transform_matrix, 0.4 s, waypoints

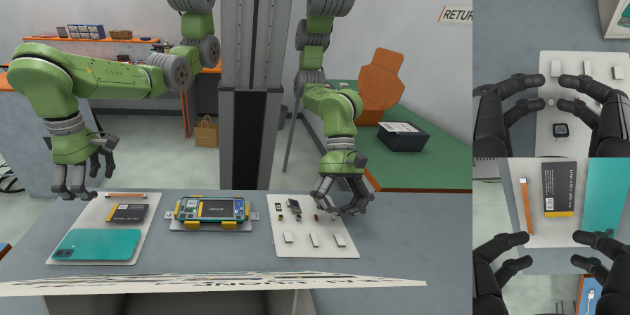R 473 -390 83, 0 0 -100, 100 0 0, 52, tips 18 -34 133, 18 34 133, -18 34 133, -18 -34 133. L 511 184 44, 62 0 -79, 0 -100 0, 15, tips 18 16 131, 18 -15 131, -18 -15 131, -18 15 131. Base. Camera 861 -71 440, -82 2 -57, 0 100 3
right matrix: 0.001 1.000 -0.004 0.473 1.000 -0.001 0.002 -0.390 0.002 -0.004 -1.000 0.083; gripper: 0.052; thumb: 0.018 -0.034 0.133; index: 0.018 0.034 0.133; middle: -0.018 0.034 0.133; ring: -0.018 -0.034 0.133
left matrix: 0.788 0.003 0.616 0.511 0.005 -1.000 0.000 0.184 0.616 0.003 -0.788 0.044; gripper: 0.015; thumb: 0.018 0.016 0.131; index: 0.018 -0.015 0.131; middle: -0.018 -0.015 0.131; ring: -0.018 0.015 0.131
base: 0.000 0.000 0.000

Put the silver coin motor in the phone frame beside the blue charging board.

right matrix: 0.001 1.000 -0.005 0.473 1.000 -0.001 0.003 -0.390 0.003 -0.005 -1.000 0.083; gripper: 0.053; thumb: 0.018 -0.035 0.134; index: 0.018 0.035 0.133; middle: -0.018 0.035 0.133; ring: -0.018 -0.035 0.133
left matrix: 0.788 0.004 0.616 0.511 0.005 -1.000 0.000 0.184 0.616 0.003 -0.788 0.024; ring: -0.018 0.016 0.131
